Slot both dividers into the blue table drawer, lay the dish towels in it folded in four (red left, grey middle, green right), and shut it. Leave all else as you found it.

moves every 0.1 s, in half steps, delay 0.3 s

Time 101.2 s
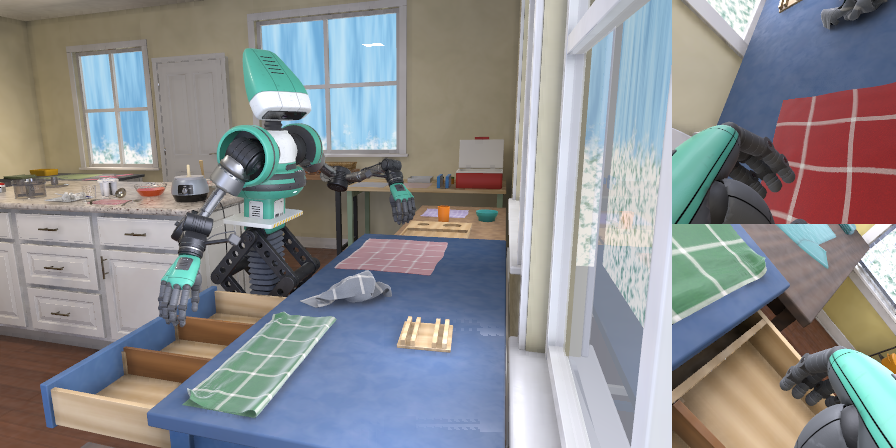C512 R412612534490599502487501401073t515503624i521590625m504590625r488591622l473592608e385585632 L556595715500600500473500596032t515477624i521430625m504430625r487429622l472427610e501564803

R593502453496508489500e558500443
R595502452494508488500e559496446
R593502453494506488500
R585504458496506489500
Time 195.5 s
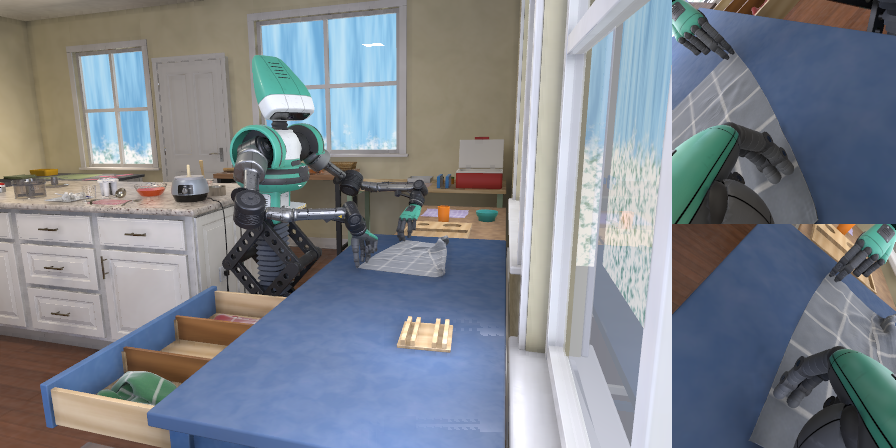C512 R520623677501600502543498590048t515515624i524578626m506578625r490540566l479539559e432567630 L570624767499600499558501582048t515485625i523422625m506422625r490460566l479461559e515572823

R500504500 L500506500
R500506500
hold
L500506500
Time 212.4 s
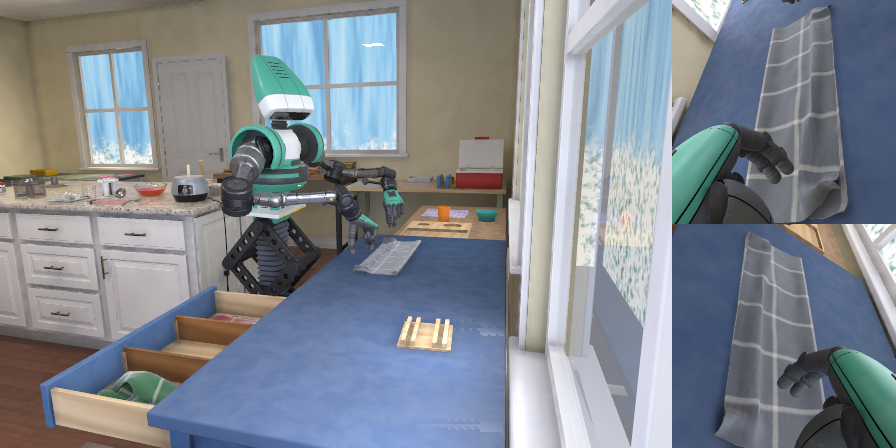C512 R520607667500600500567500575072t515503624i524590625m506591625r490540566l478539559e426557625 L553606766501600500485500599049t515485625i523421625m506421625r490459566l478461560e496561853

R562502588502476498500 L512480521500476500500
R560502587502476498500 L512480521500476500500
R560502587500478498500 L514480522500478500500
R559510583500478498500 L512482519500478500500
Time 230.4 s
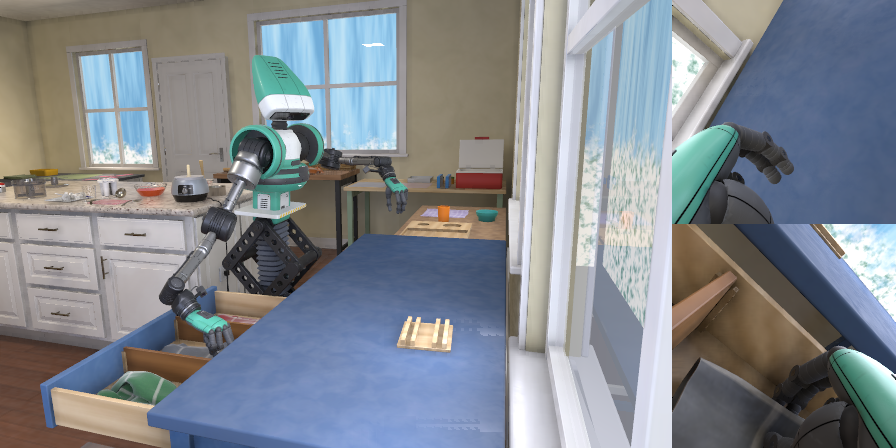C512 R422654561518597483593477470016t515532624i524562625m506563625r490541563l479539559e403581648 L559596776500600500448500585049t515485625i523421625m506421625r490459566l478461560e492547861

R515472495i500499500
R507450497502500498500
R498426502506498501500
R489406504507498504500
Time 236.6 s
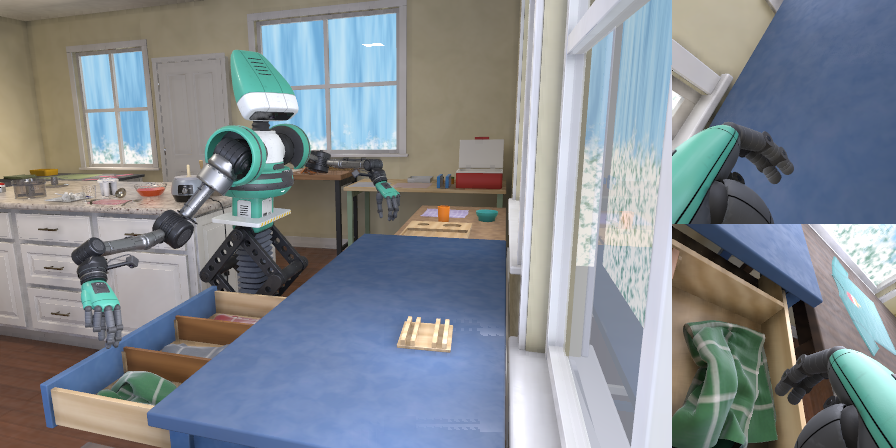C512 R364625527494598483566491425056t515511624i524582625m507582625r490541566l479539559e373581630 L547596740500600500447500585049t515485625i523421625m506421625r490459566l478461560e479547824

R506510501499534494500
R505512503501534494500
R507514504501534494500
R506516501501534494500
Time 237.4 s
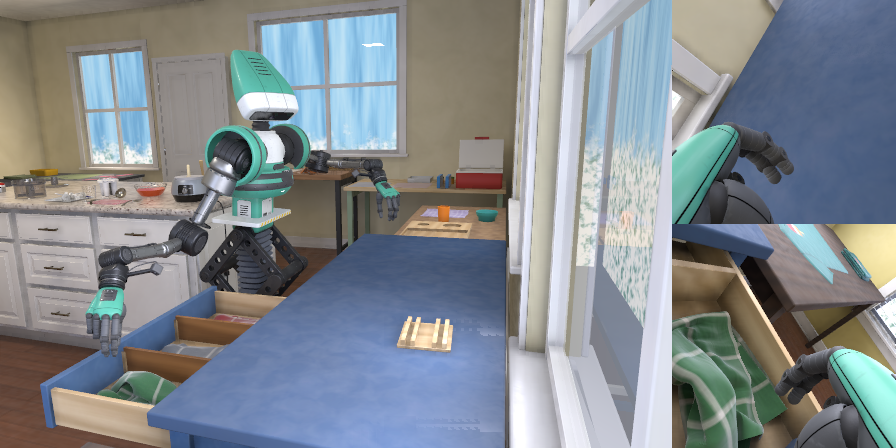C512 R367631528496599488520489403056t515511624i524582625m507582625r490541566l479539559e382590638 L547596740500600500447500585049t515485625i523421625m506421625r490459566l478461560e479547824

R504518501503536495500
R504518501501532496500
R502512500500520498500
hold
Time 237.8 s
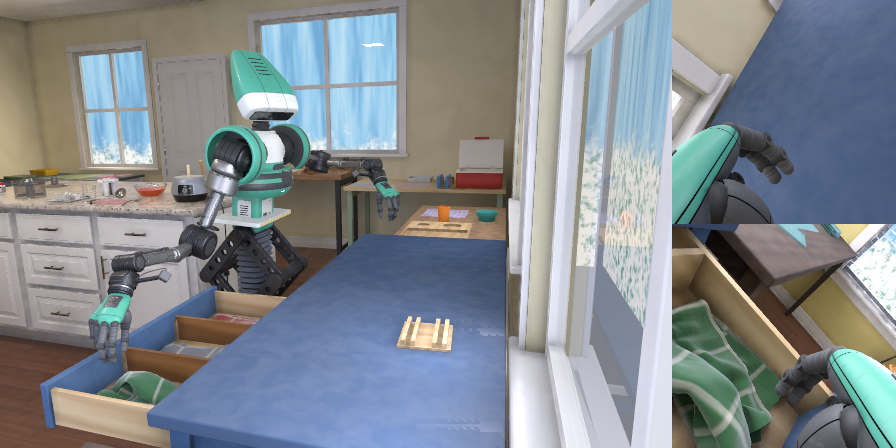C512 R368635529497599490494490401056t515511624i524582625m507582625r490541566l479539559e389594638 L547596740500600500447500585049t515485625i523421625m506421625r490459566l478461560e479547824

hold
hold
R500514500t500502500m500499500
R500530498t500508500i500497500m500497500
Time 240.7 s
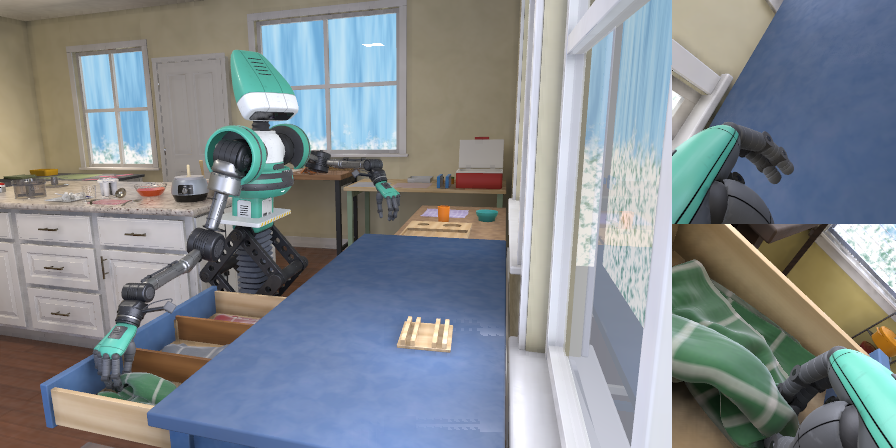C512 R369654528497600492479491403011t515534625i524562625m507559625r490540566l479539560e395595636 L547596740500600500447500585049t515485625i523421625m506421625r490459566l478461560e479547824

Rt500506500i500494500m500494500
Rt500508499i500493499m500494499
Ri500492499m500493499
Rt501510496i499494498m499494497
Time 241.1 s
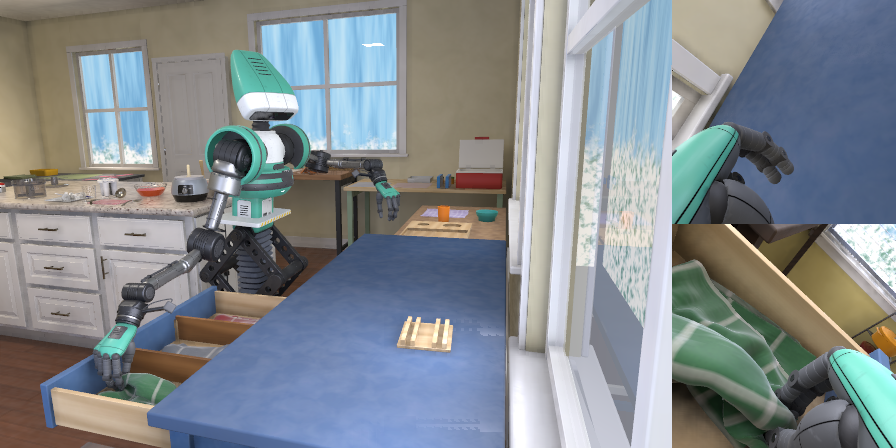C512 R369654528497600492479491403002t515538625i524556626m507555626r490540566l479539560e395595636 L547596740500600500447500585049t515485625i523421625m506421625r490459566l478461560e479547824

Rt502525490i496488495m498487493r500500498l500501498
Rt504538482i494483492m497482489r500500497l501500497
Rt506543479i494483491m497480488
Rr500500497l501501497
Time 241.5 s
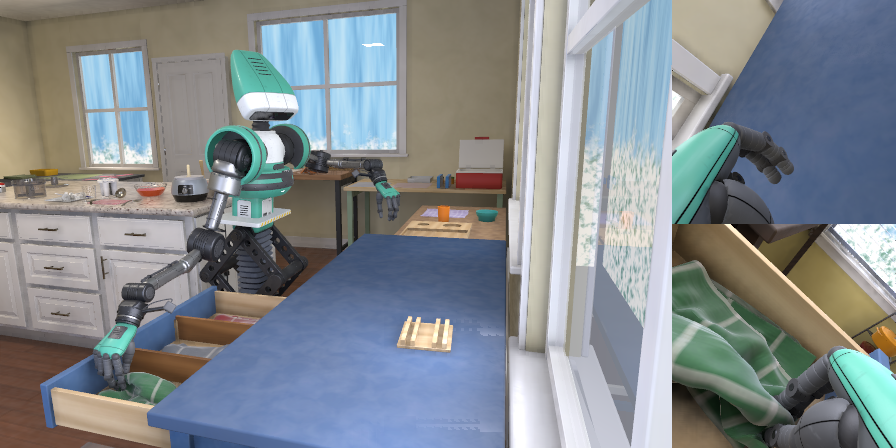C512 R369654528497600492479491403000t514537626i525551626m507552627r490540566l479539560e395595636 L547596740500600500447500585049t515485625i523421625m506421625r490459566l478461560e479547824

Rr500500497l501500498
Ri494483492l500500498
Rr500500497l500500498
Rl500500498
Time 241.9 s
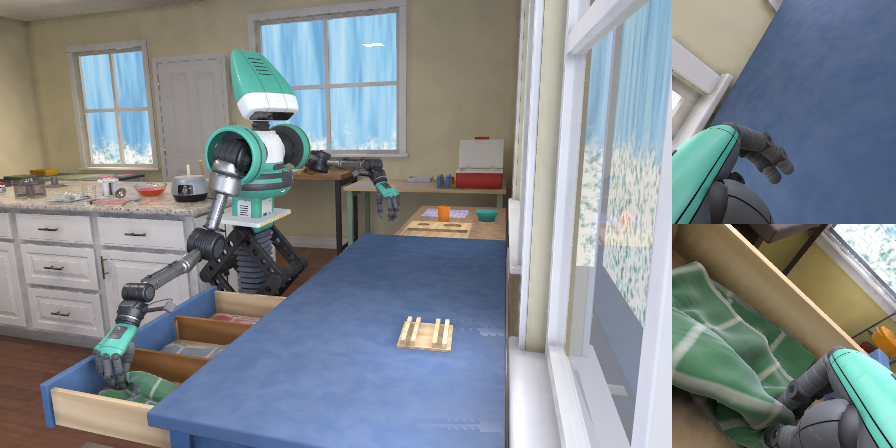C512 R369654528497600492479491403000t514539626i524550625m507552627r490540563l479539557e395595636 L547596740500600500447500585049t515485625i523421625m506421625r490459566l478461560e479547824

Rr500501497l500501498
Rl500501498
hold
Rr499501498
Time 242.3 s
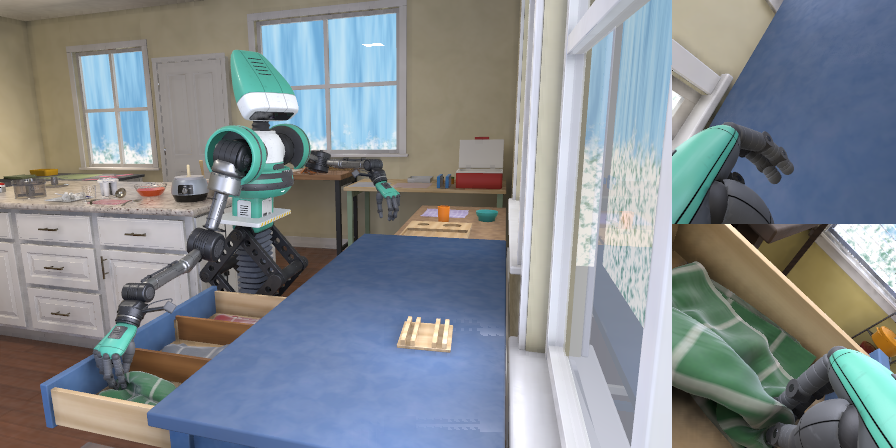C512 R369654528497600492479491403000t514539626i525550625m507552627r490541558l479540553e395595636 L547596740500600500447500585049t515485625i523421625m506421625r490459566l478461560e479547824

R500484500l500501499
R500462500
R500446500r500502499
R502438500
R504432501e500500500
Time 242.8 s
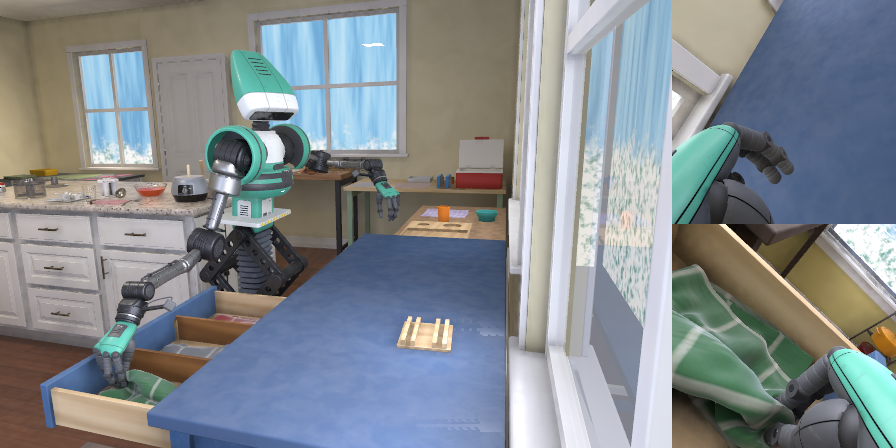C512 R369651528497600492479491403000t514539626i525550625m507552627r490542556l478541551e395595636 L547596740500600500447500585049t515485625i523421625m506421625r490459566l478461560e479547824

R504426501500498502500e498500500
R506416499500494502500e490496500
R510404500497490503500e484494498
R512394501495488503500
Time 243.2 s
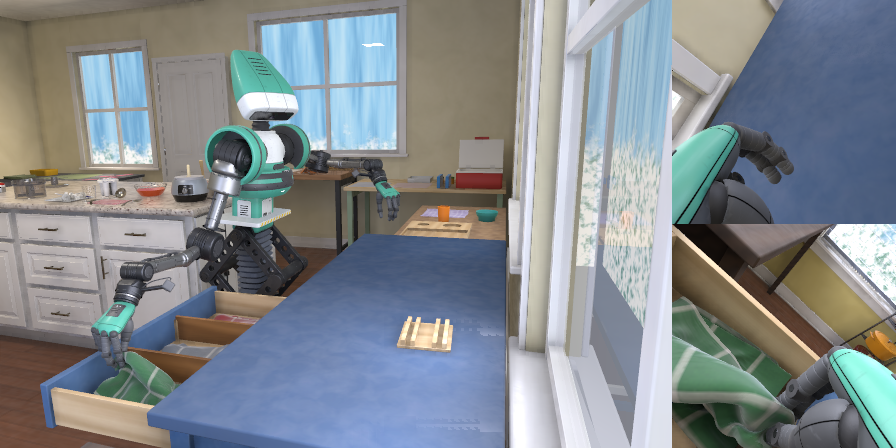C512 R369636528497600491480491402000t514539626i525550625m507552627r490543556l478542551e394595637 L547596740500600500447500585049t515485625i523421625m506421625r490459566l478461560e479547824

R512394501495488503500
R514394501497488503500
R514394501498486502500
R516394502496486501500
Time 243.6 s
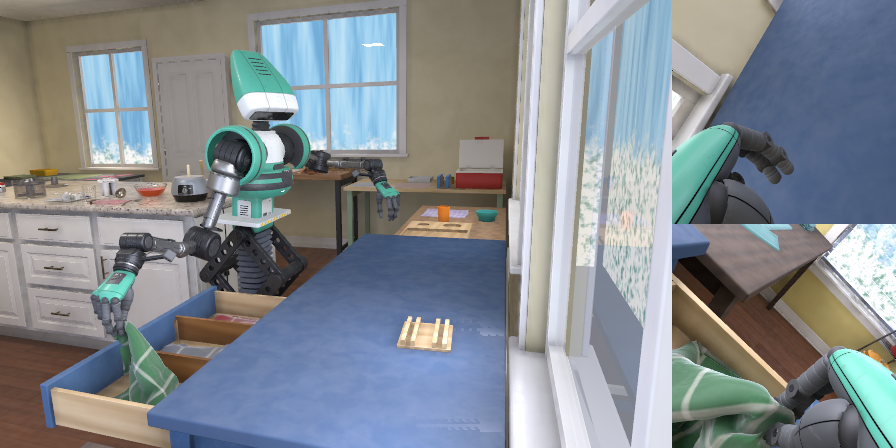C512 R371617528495599488487488402000t514539626i525550625m507552627r490543556l478542551e391594637 L547596740500600500447500585049t515485625i523421625m506421625r490459566l478461560e479547824

R518396502495488503500
R523398505494484501500
R529402509489476493500
R532408511484472490500
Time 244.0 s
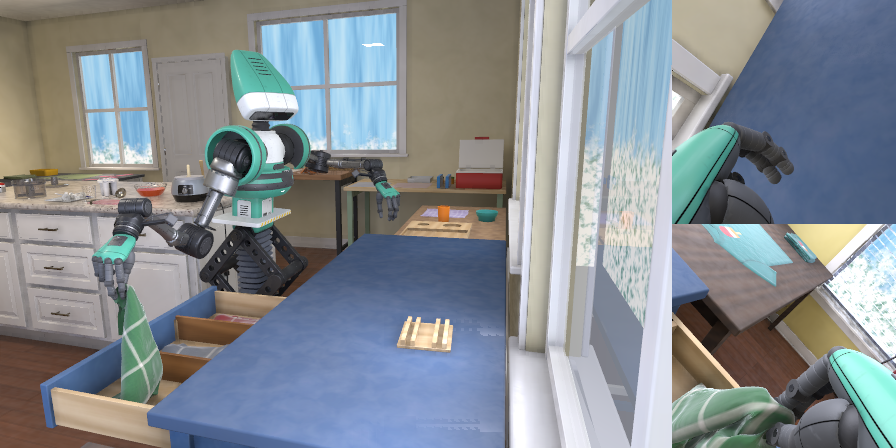C512 R374594528494599485496484401000t514539626i525550626m507552627r490543556l478542551e386591633 L547596740500600500447500585049t515485625i523421625m506421625r490459566l478461560e479547824

R536412512482470488500
R540412513482468488500
R542412516484468488500
R542414516484470488500
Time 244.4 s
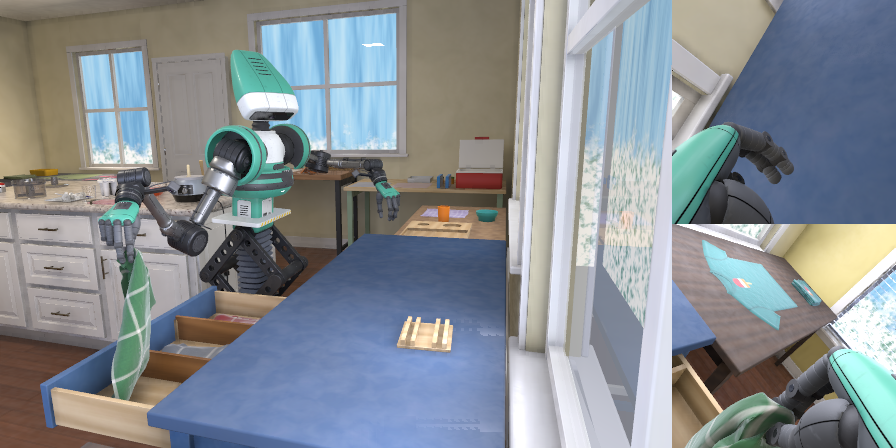C512 R380574530502597475512475404000t514539626i525550626m507552627r490543556l478542551e383587628 L547596740500600500447500585049t515485625i523421625m506421625r490459566l478461560e479547824

R540414513482470488500
R540414513482468488500
R540414513482468488500
R542416516482470488500
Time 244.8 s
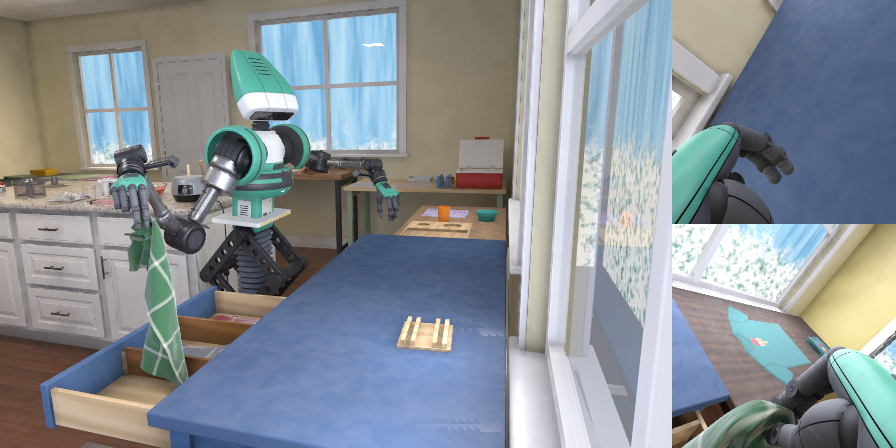C512 R389555532517592465531461413000t514539626i525550626m507552627r490543556l478542551e383584622 L547596740500600500447500585049t515485625i523421625m506421625r490459566l478461560e479547824

R543420518482470488500
R552432526487468487500 L501500504
R559444536491466488500 L504500509500498500500
R567458548494466488500 L507500514
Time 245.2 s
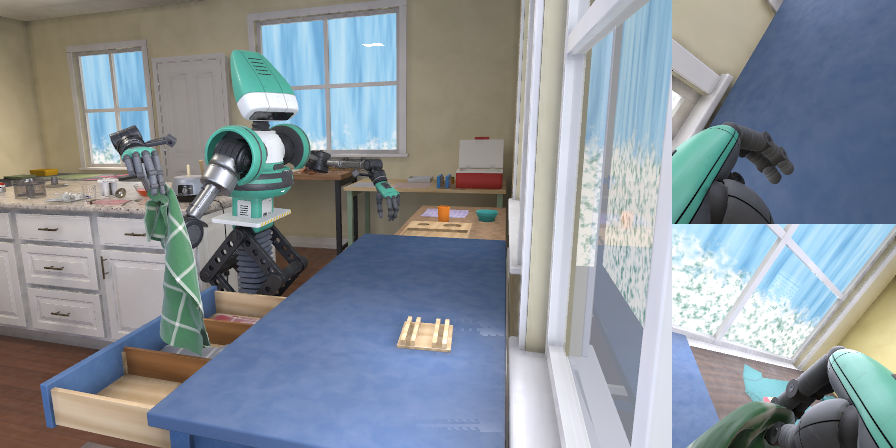C512 R399536535534585459545447428000t514539626i525550626m507552627r490543556l478542551e384579613 L547596740500600500447500585049t515485625i523421625m506421625r490459566l478461560e479547824

R573470560498466489500 L509498516500496500500
R576482564502466492500 L508498518500496500500
R578486565502466492500e503508507 L508500518500496500500
R578488565502466490500e495510513 L510500519500496500500
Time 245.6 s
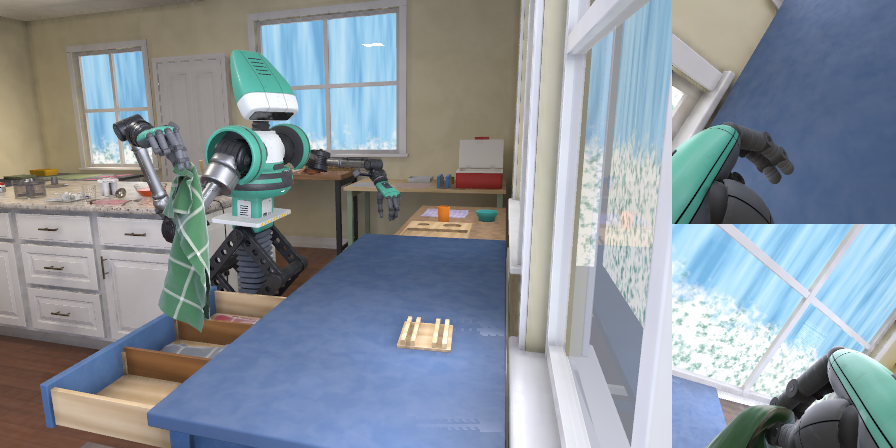C512 R412525544550578463556438444000t514539626i525550626m507552627r490543556l478542551e387576607 L547596742500600500446500584049t515485625i523421625m506421625r490459566l478461560e479546825

R577488567502466490500 L510498519500496500500
R577488567502468490500 L508498518500496500500
R580488565502468490500 L508500520500496500500e495490503
R580488565502466492500 L510502521e493494505
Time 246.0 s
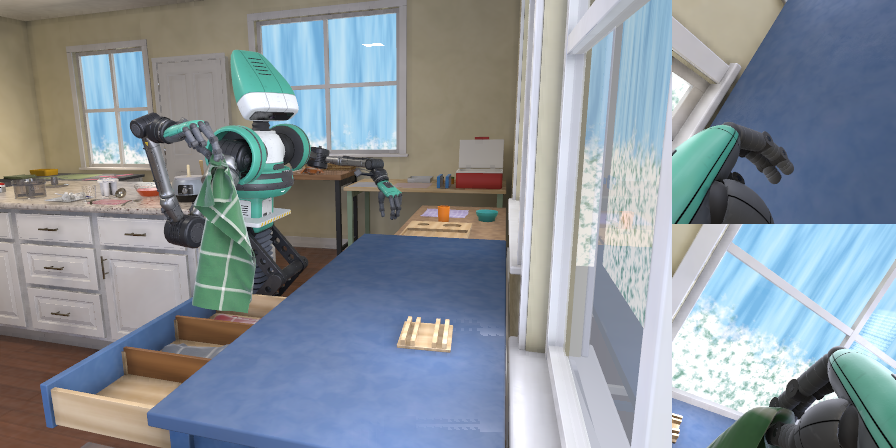C512 R431521561563575480565435461000t514539626i525550626m507552627r490543556l478542551e389578608 L550595747500600500443500582049t515485625i523421625m506421625r490459566l478461560e477542826

R578488565500466492500 L508500518500496500500
R578488565500466490500 L508498518
R580486565502468490500 L508500518500496500500
R580486565502468490500e532504493 L510500519500496500500
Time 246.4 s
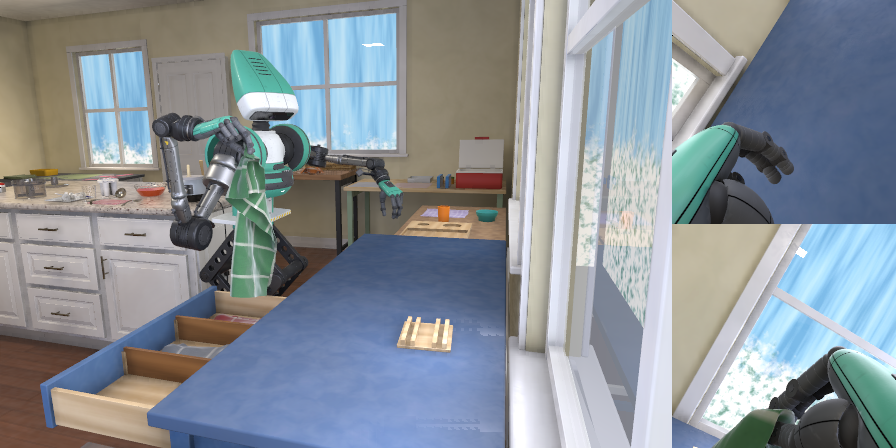C512 R446518574570571494568431475000t514539626i525550626m507552627r490543556l478542551e393579608 L551596750500600500441500581049t515485625i523421625m506421625r490459566l478461560e476541827

R580486565502466490500e535504491 L510500521500496500500
R580488565500466490500 L510500521500496500500
R580488563500468490500 L508502518502496500500
R580486563500468490500 L508498518
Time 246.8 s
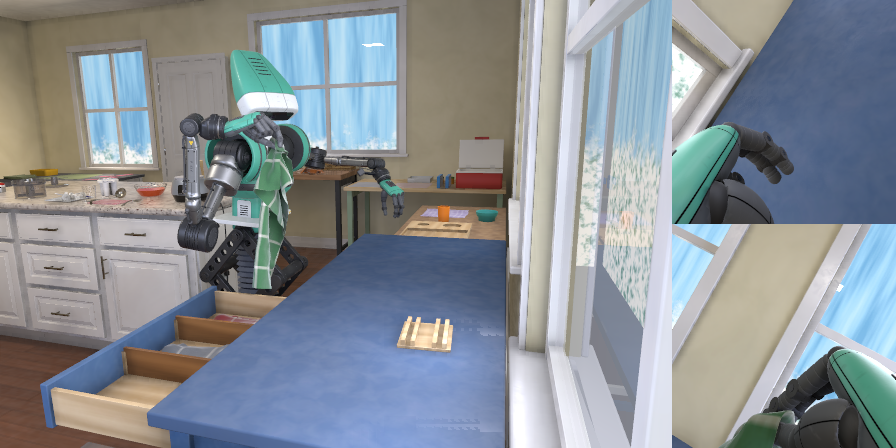C512 R463515589574567512568427491000t514539626i525550626m507552627r490543556l478542551e398580607 L553596754500600500439500579049t515485625i523421625m506421625r490459566l478461560e475543827

R580486563502468490500 L508498518500496500500
R581486566502468490500 L508500518
R581486566500468490500 L508500518500496500500
R581488566500468490500 L508500518500496500500
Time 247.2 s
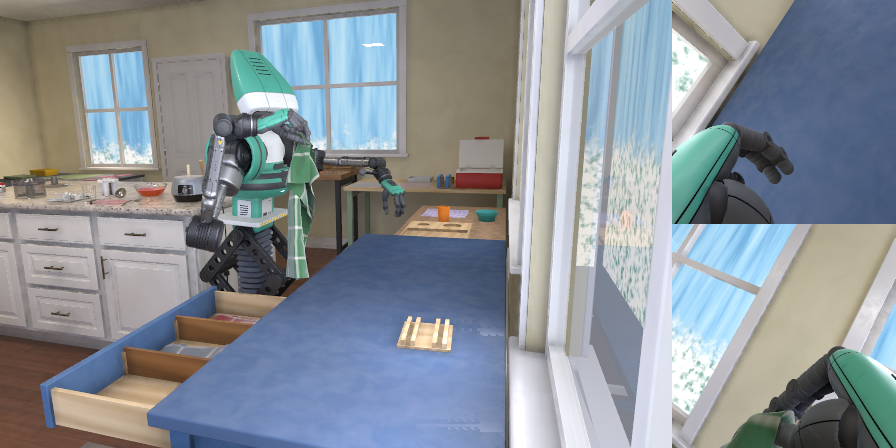C512 R480512604572562530563423507000t514540626i525550626m507552627r490543556l478542551e404579604 L555596759500600500437500578049t515485625i523421625m506421625r490459566l478461560e473545827

R580488565502468490500 L508500518500496500500
R577490569502474492500 L507500516
R573492574500482492500 L506498512500498500500
R568494579499490494500
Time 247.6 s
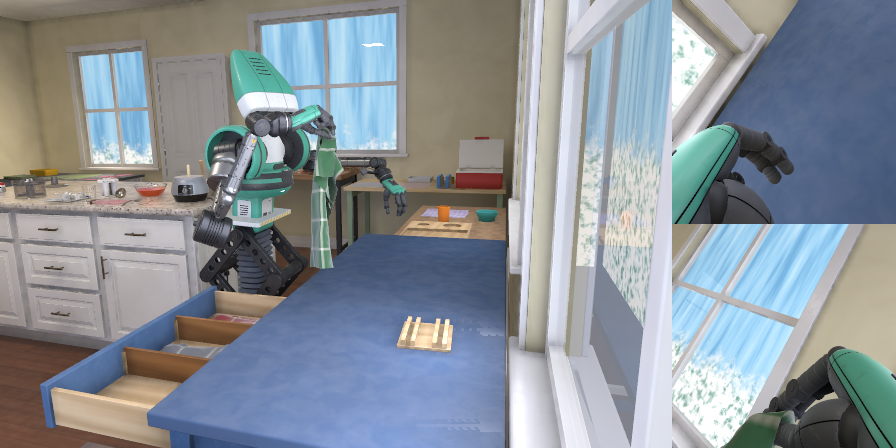C512 R497509620566558547555419521000t514540626i525550626m507552627r490543556l478542551e411575599 L557596763500600500435500576049t515485625i523421625m506421625r490459566l478461560e472547827

R565496584499496494500
R563498586499498494500
R561498586501498494500
R561498586501498496500
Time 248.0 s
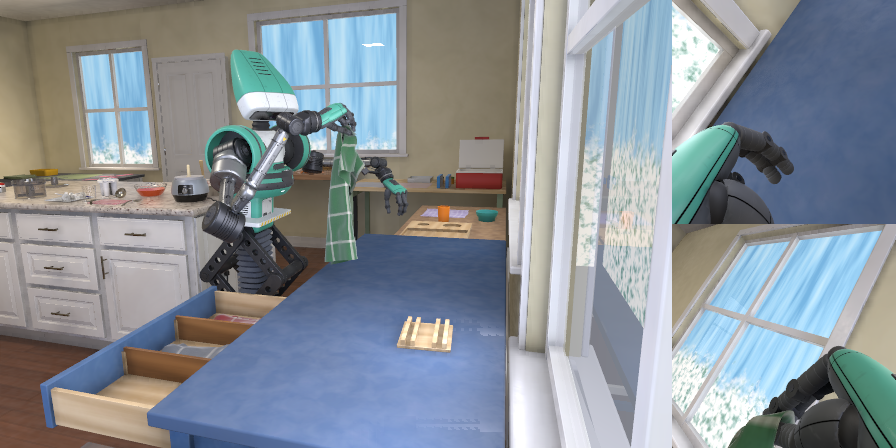C512 R511507636562556555549417528000t514540626i525550626m507552627r490543556l478542551e420569594 L558596764500600500434500575049t515485625i523421625m506421625r490459566l478461560e471547827

R563498586499498496500
R563498586499498494500
R563498586501498494500
R563496586501498496500
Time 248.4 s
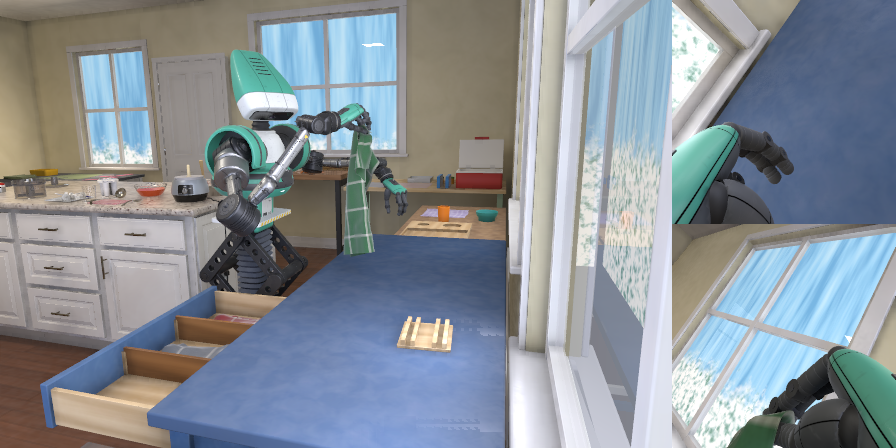C512 R524507655562554557546416530000t514540626i525550626m507552627r490543556l478542551e431564593 L558596764500600500434500575049t515485625i523421625m506421625r490459566l478461560e471547827

R561496586499498496500 L500500500
R561498586499498494500
R563498586499498494500
R562498588499498496500
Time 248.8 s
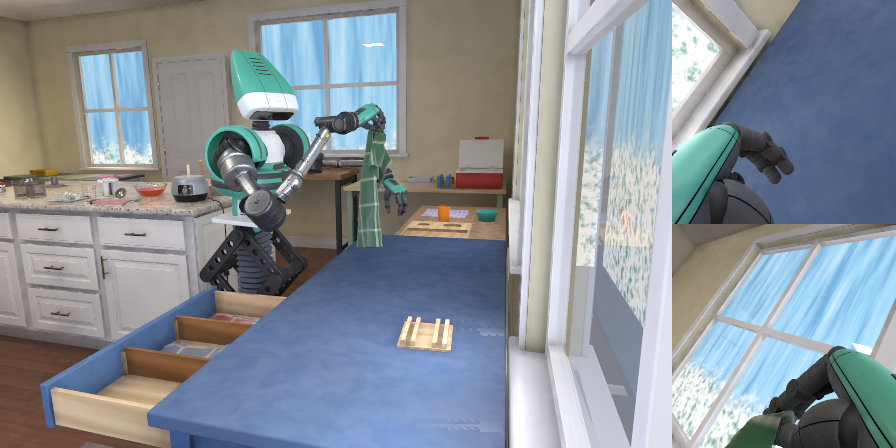C512 R537507674562553558543415532000t514540626i525550626m507552627r490543556l478542551e449562599 L558596764500600500434500575049t515485625i523421625m506421625r490459566l478461560e471547827

R562496588499498496500
R558496579499498496500
R550498569
R536500549501500496500
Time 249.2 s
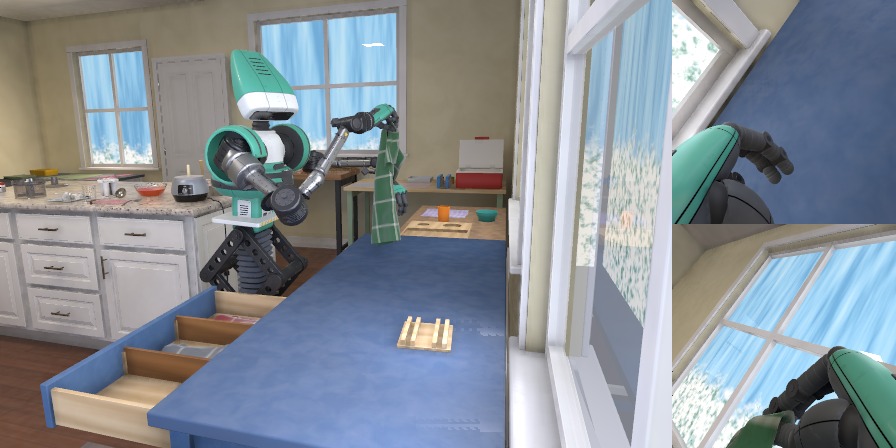C512 R550507693562552559539414534000t515540626i525550626m507552627r490543556l478542551e465561611 L558596764500600500434500575049t515485625i523421625m506421625r490459566l478461560e471547827

R522498530e518492520
R511498513e509492506
hold
hold
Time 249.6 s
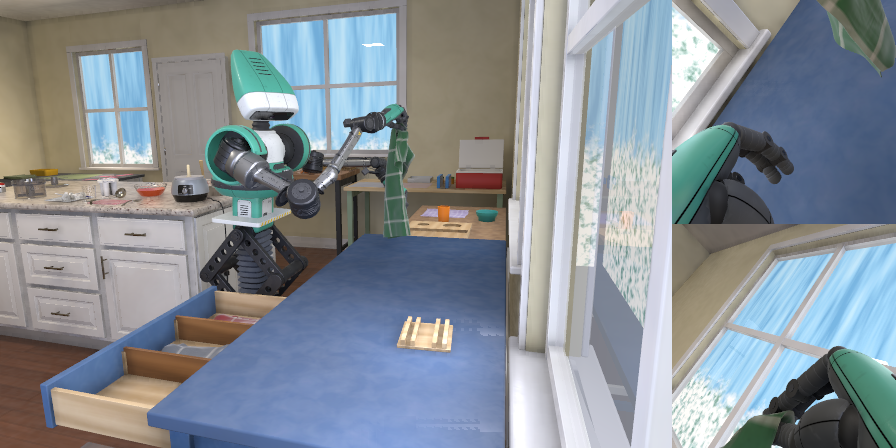C512 R559507707562551560537414535000t515540626i525550626m507552627r490543556l478542551e474558622 L558596765500600500434500575049t515485625i523421625m506421625r490459566l478461560e471547827

R500500500
hold
hold
hold
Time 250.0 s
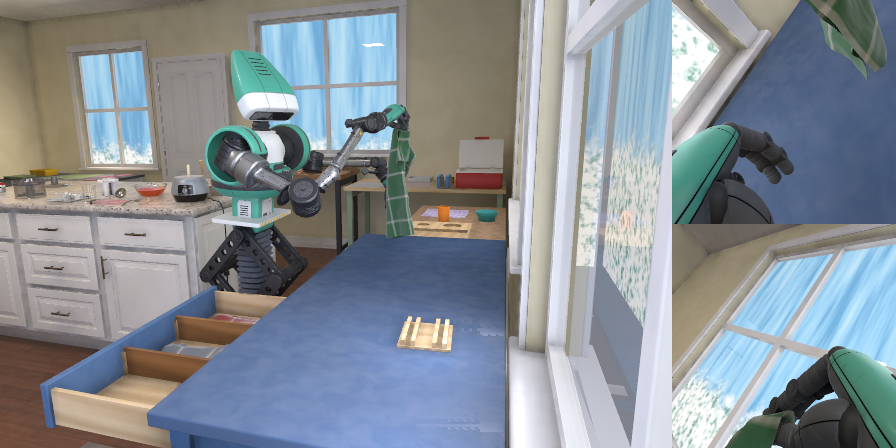C512 R560506707563550560537414534000t515540626i525550626m507552627r490543556l478542551e475557623 L558596764500600500434500575049t515485625i523421625m506421625r490459566l478461560e471548827

hold
hold
hold
hold
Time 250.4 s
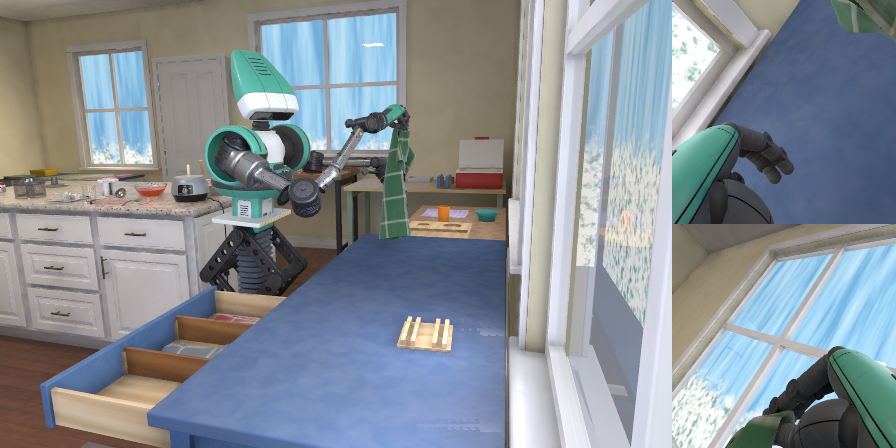C512 R560506708563550560537413534000t515540626i525550626m507552627r490543556l478542551e475557623 L558596764500600500434500575049t515485625i523421625m506421625r490459566l478461560e471548827

hold
hold
hold
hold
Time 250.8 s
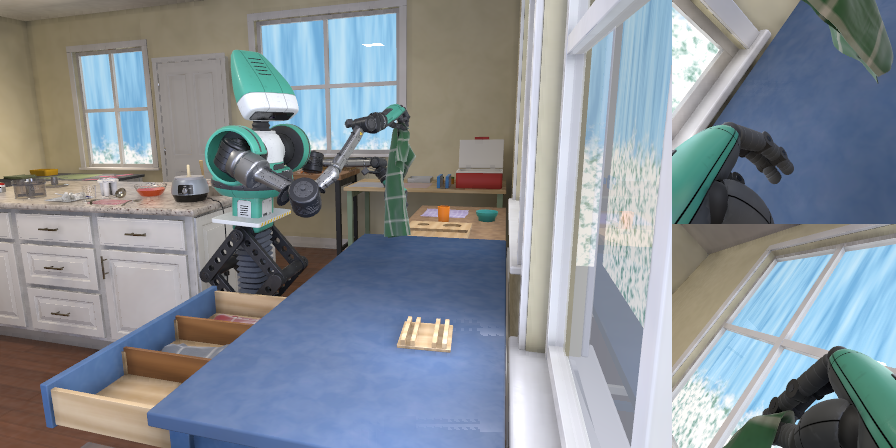C512 R560506708563550560537413534000t515540626i525550626m507552627r490543556l478542551e475557623 L558596764500600500434500575049t515485625i523421625m506421625r490459566l478461560e471548827

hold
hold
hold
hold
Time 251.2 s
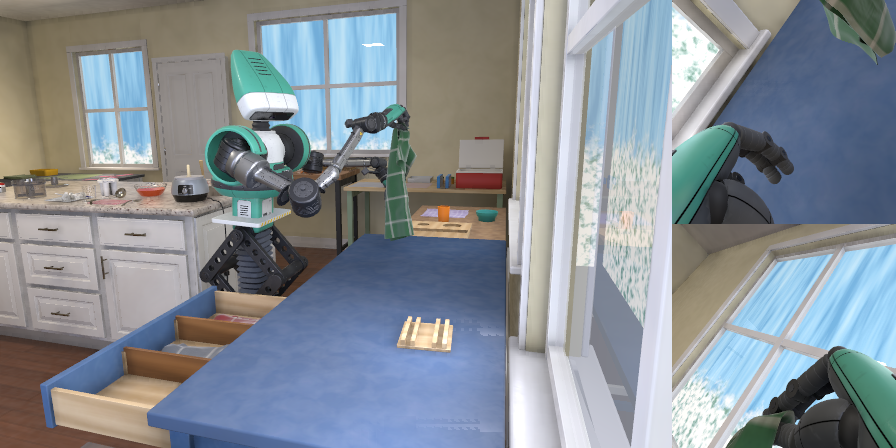C512 R560506708563550560537413534000t515540626i525550626m507552627r490543556l478542551e475557623 L558596764500600500434500575049t515485625i523421625m506421625r490459566l478461560e471548827

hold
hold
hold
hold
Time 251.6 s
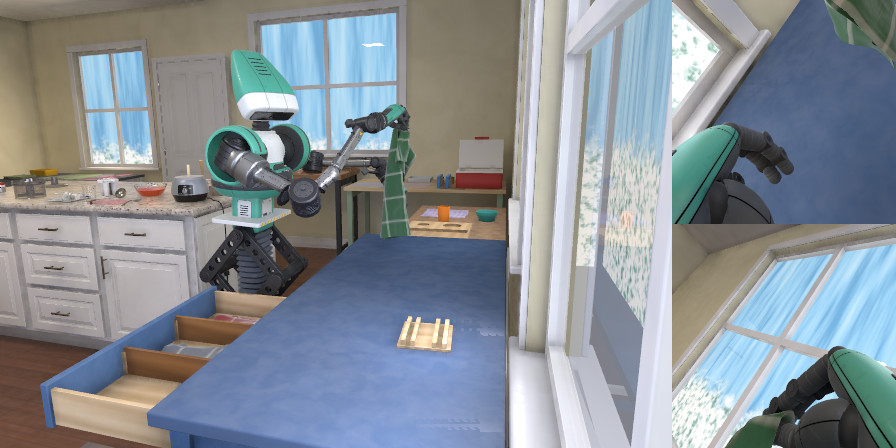C512 R560506708563550560537413534000t515540626i525550626m507552627r490543556l478542551e475557623 L558596764500600500434500575049t515485625i523421625m506421625r490459566l478461560e471548827

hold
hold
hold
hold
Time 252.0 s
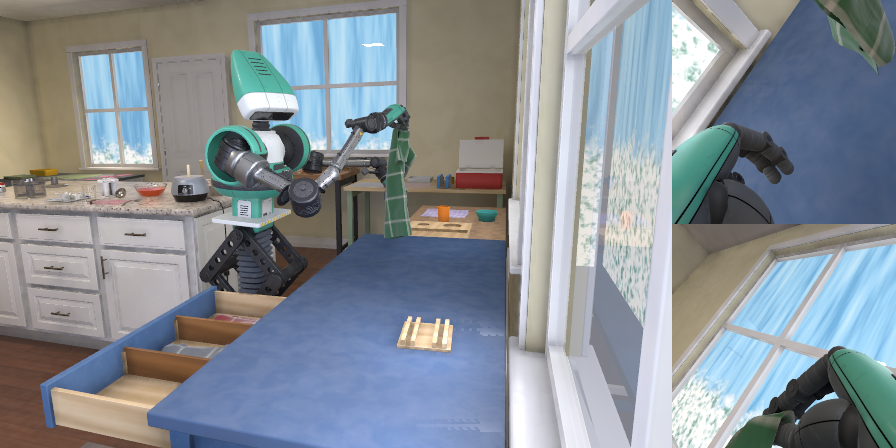C512 R560506708563550560537413534000t515540626i525550626m507552627r490543556l478542551e475557623 L558596764500600500434500575049t515485625i523421625m506421625r490459566l478461560e471548827

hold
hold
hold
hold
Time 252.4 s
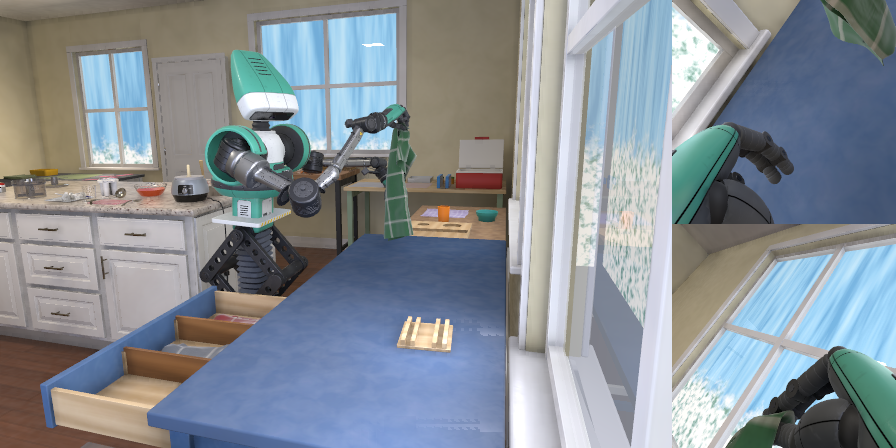C512 R560506708563550560537413534000t515540626i525550626m507552627r490543556l478542551e475557623 L558596764500600500434500575049t515485625i523421625m506421625r490459566l478461560e471548827

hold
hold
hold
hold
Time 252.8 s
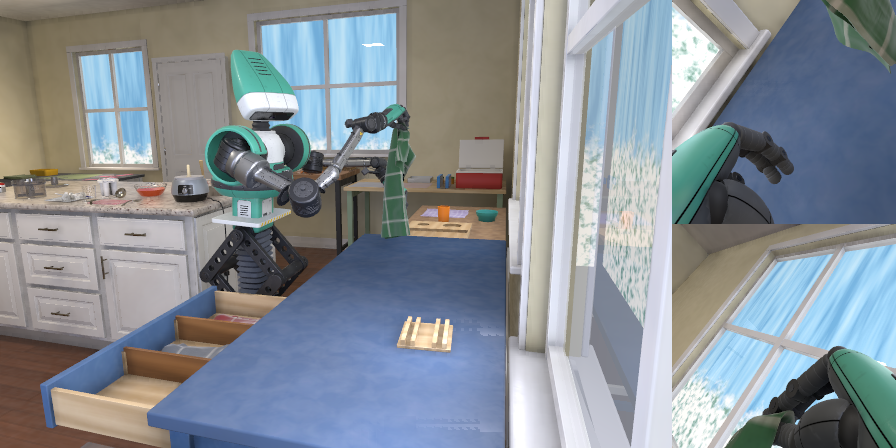C512 R560506708563550560537413534000t515540626i525550626m507552627r490543556l478542551e475557623 L558596764500600500434500575049t515485625i523421625m506421625r490459566l478461560e471548827

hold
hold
R487516495497502503500 L501498496
R473534492492504506500 L504498493
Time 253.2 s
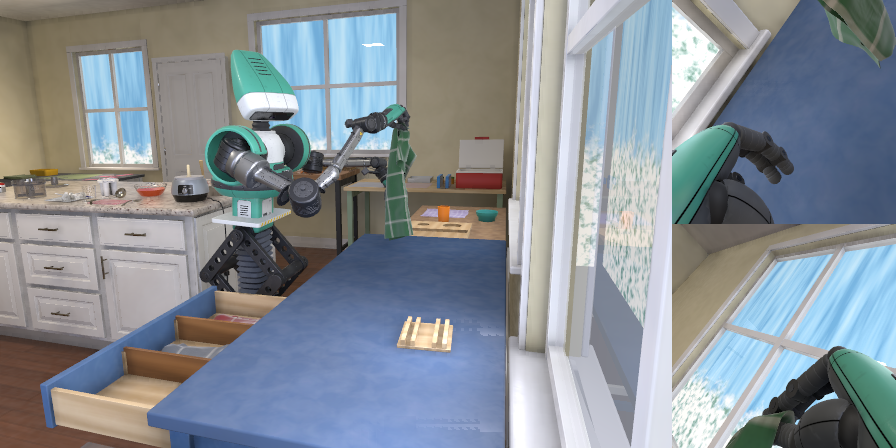C512 R560506708563550560537413534000t515540626i525550626m507552627r490543556l478542551e475557623 L558596764500600500434500575049t515485625i523421625m506421625r490459566l478461560e471548827

R464546488490506510500 L505498489
R461552483489506512500 L505500485
R461558475489508514500 L507500479500498500500e520466501
R462560467489512514500 L508502473500496500500e525460499
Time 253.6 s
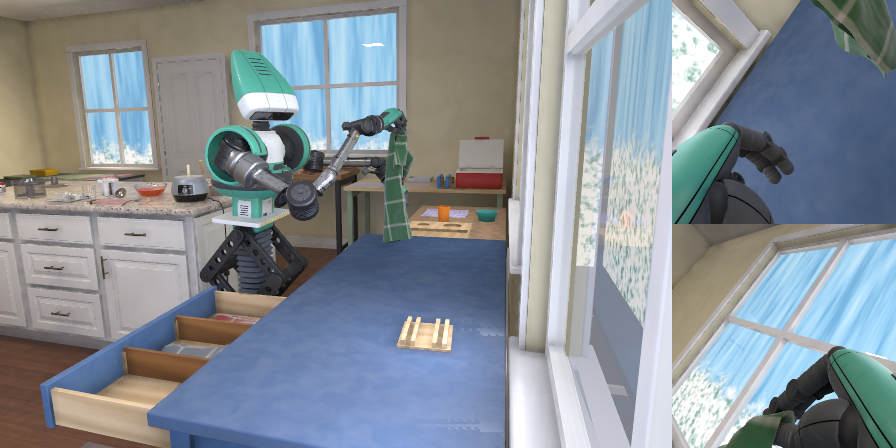C512 R556511706562554556540416536000t515540626i525550626m507552627r490543556l478542551e473559622 L558596764500600500434500575049t515485625i523421625m506421625r490459566l478461560e472547827

R469562454491514514500 L508504465500494500500e526482494
R474564445490514516500 L508504457500492498500e522526484
R477564439490516516500 L509504451500490498500e519550480
R477562437490516516500 L509504451500490500500e520558474
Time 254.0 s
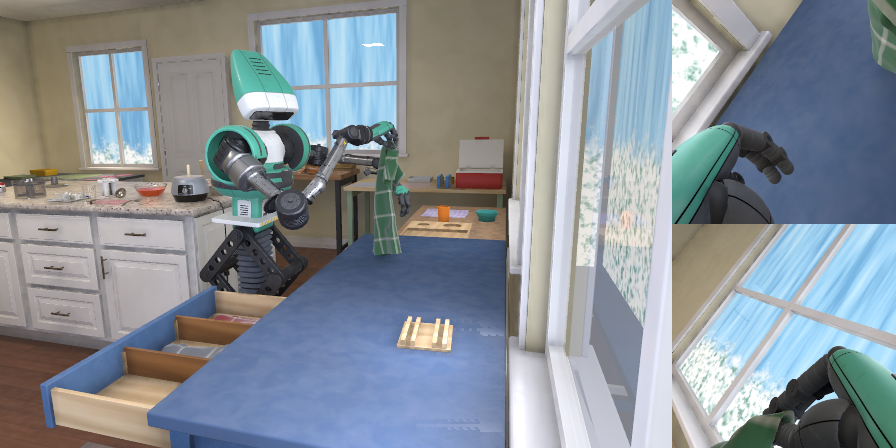C512 R548524700561564547551423539000t514540626i525550626m507552627r490543556l478542551e466565616 L560596759500600500432500574049t515485625i523421625m506421625r490459566l478461560e477540827

R477564439490516518500 L509506453500492500500
R479562440488516516500 L509504453500492500500
R479562438490516516500 L507506452500492500500
R480564436490518516500 L505506452500490500500
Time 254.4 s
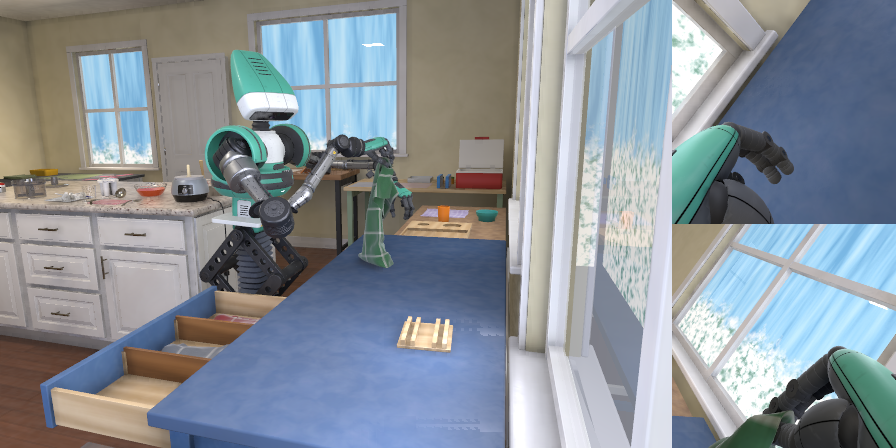C512 R543539686558573535564432537000t514540626i525550626m507552627r490543556l478542551e455569609 L562597748500600500428500569049t515485625i523421625m506421625r490459566l478461560e481548822

R482564436492518519500 L503506441500490498500
R482562436493520521500 L501508431500492498500
R482562434495522521500 L500508426498492498500
R484562435495522521500 L498508426498490500500
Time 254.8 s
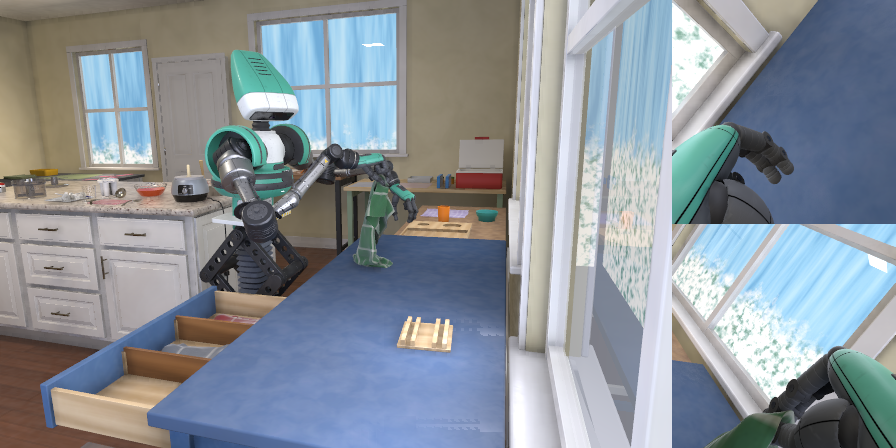C512 R539553672553582523576443532000t514540626i525550626m507552627r490543556l478542551e444571602 L563598738500600500423499564049t515485625i523421625m506421625r490459566l478461560e486558815

R484560435495520521500 L496508425500490500500
R484560435495520521500 L496508425500492498500
R484562435496520520500 L498508426498492498500
R484562435496522520500 L498510428498492498500
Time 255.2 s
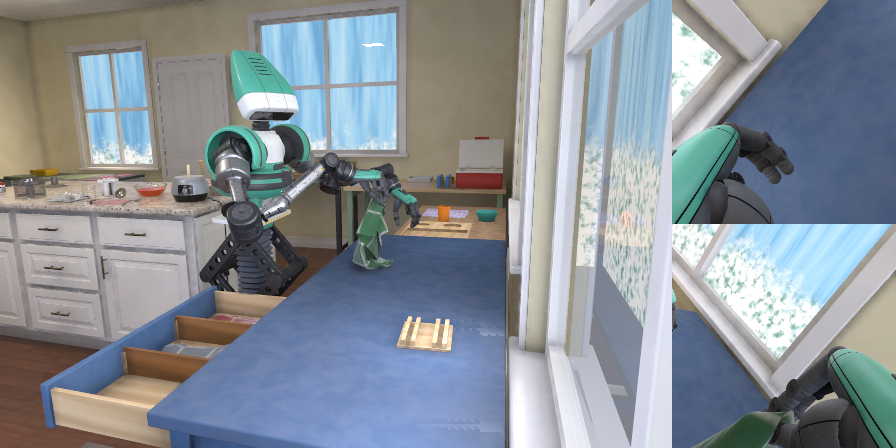C512 R535566657542590512587456521000t514540626i525550626m507552627r490543556l478542551e434570598 L564600722500600500419500559049t515485625i523421625m506421625r490459566l478461560e492567804

R484558437496520520500 L497510432500492500500
R486552444496518518500 L498508436500492500500
R489540457497514514500 L499504451500494498500
R492526472498510510500 L499502469498496498500
